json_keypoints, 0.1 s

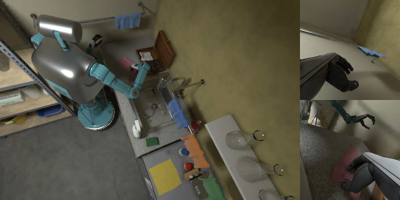R 405 -308 15, 1 3 -100, 26 96 3, 37, tips 15 21 124, 21 71 125, 4 74 125. L 467 100 160, 97 -24 -3, -3 0 -100, 33, tips 15 -23 124, 21 -71 125, 4 -71 125. Base. Camera -370 -675 1278, 42 6 -91, 45 -88 15
{"right": {"points": [403.5, -311.9, 135.0, 397.4, -335.6, 14.2, 412.2, -280.7, 16.1], "thumb": [15.5, 20.8, 123.8], "index": [21.0, 71.1, 124.8], "middle": [4.2, 74.2, 125.1]}, "left": {"points": [350.2, 129.0, 164.0, 465.7, 99.8, 133.8, 467.5, 100.0, 186.8], "thumb": [14.6, -22.9, 124.5], "index": [21.1, -70.9, 125.5], "middle": [4.2, -70.9, 125.2]}, "base": [0.0, 0.0, 0.000]}

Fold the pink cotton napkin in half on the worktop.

{"right": {"points": [404.6, -309.7, 133.0, 402.0, -319.8, 12.5, 409.9, -290.3, 13.7], "thumb": [16.5, 39.3, 119.3], "index": [21.0, 60.1, 122.8], "middle": [4.2, 68.2, 124.1]}, "left": {"points": [350.7, 129.0, 164.0, 466.2, 99.8, 133.8, 467.9, 100.1, 186.6], "thumb": [14.7, -22.6, 124.5], "index": [21.0, -70.4, 125.4], "middle": [4.2, -71.0, 125.2]}}
